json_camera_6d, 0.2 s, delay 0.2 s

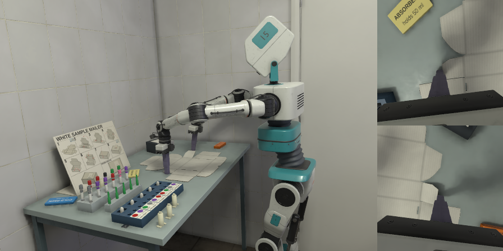R 31 153 1900, -9 96 27, 42 -21 88, 0. L -118 255 1591, 6 98 18, 42 -19 89, 0. Base. Camera 559, -6 -98 -19
{"right": {"position": [0.031, 0.153, 1.900], "rotation": [-0.902, -0.198, 0.383, 0.421, -0.210, 0.882], "gripper": 0.000}, "left": {"position": [-0.118, 0.255, 1.591], "rotation": [-0.908, -0.022, 0.419, 0.416, -0.186, 0.890], "gripper": 0.000}, "base": [0.000, 0.000, 0.000]}

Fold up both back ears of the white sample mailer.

{"right": {"position": [0.016, 0.138, 1.865], "rotation": [-0.902, -0.199, 0.383, 0.416, -0.162, 0.895], "gripper": 0.000}, "left": {"position": [-0.116, 0.259, 1.596], "rotation": [-0.907, -0.021, 0.422, 0.417, -0.198, 0.887], "gripper": 0.000}, "base": [0.000, 0.000, 0.000]}
